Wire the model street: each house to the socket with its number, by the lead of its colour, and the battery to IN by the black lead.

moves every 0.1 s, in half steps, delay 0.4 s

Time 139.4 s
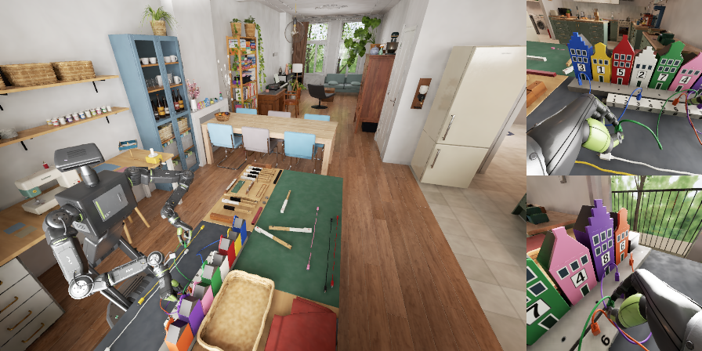C531 R400756406561579502503501400001t515535624i516558625m507545562r490543556l478542551e300724400 L385747479507579439401500488002t516466624i517443625m507455562r490457556l478458550e365694579

R500500503
R498504501
R497506500
R497508500
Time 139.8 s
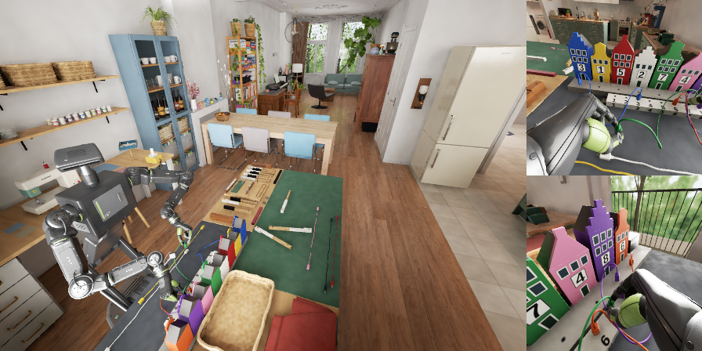C531 R400756406561579502503500400001t515535624i516558625m507545562r490543556l478542551e301724400 L385747479507579439401500488002t516466624i516443625m507455562r490457556l478458550e365694579

R496510501
R497514502t501514496i502488496
R496518501t501517494i502485494 L500500500
R496518501t501519493i502482493
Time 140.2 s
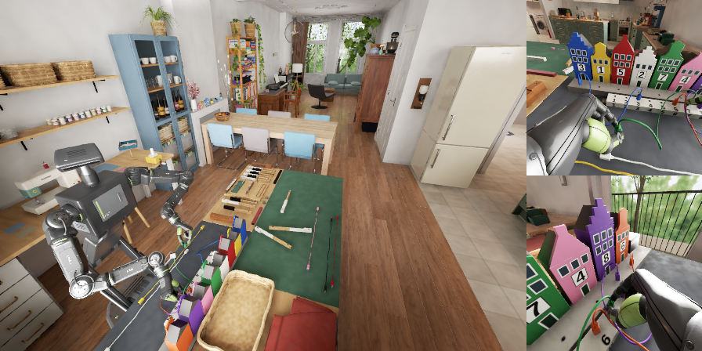C531 R401757406562579501503499400001t515535624i516558625m507545562r490543556l478542551e300724401 L385747479507579439401500488002t516466624i516443625m507455562r490457556l478458550e365694579

R496518501t502522491i503479491
R496518501t502524490i504477490 L499498498
R497512500t502526488i504474488
hold
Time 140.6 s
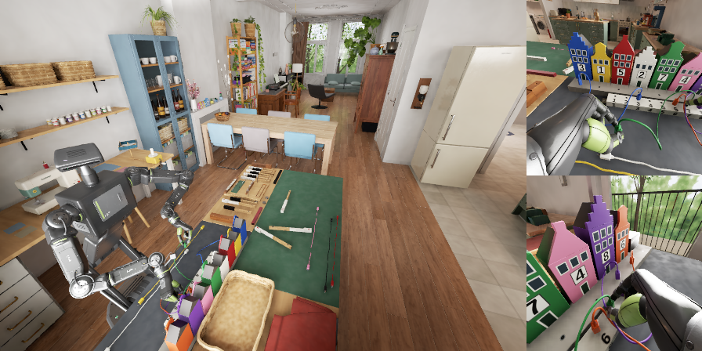C531 R401758406562578501503499400001t516536624i517558625m507545562r490543556l478542551e300725401 L385747479507579439401500488002t516466624i516443625m507455562r490457556l478458550e365694579

R499500498
R499496498e506492495
R498496497
R496496498
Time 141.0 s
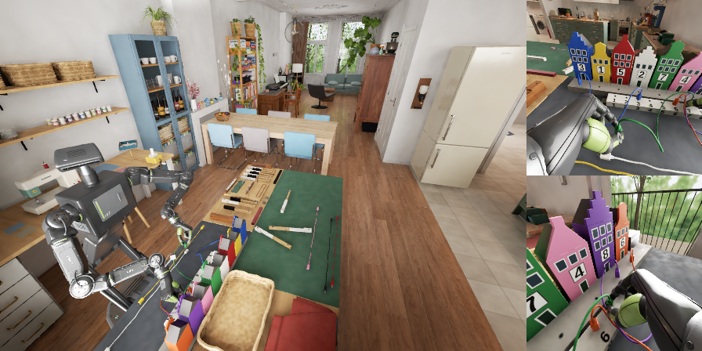C531 R400760407562578501503499400000t516537623i519558625m507545562r490543556l478542551e300726401 L385747479507579439401500488002t516466624i516443625m507455562r490457556l478458550e365694579

Rt503524490i504476489
Rt504526489i505474488 Lt500489497
hold
R499496498t503519493i502481492m500499503r500499502l500499501
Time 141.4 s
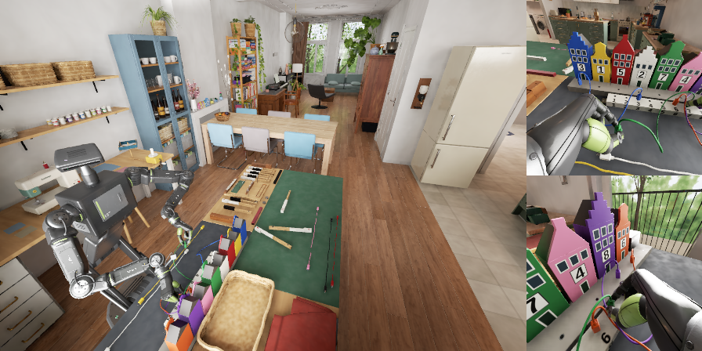C531 R401759406561579501503499400000t514537623i516558625m507545562r490543556l478542551e300725401 L385747479507579439401500488002t516466624i516443625m507455562r490457556l478458550e365694579

Rt501504499i500495498m500498507r500499504l500499503
Rt500494500i498505500m499500507r500497507l501498507
Rt500493500i498506500m499499508r500498508l501499504
Rt500493501i498506501m500498504r500499505
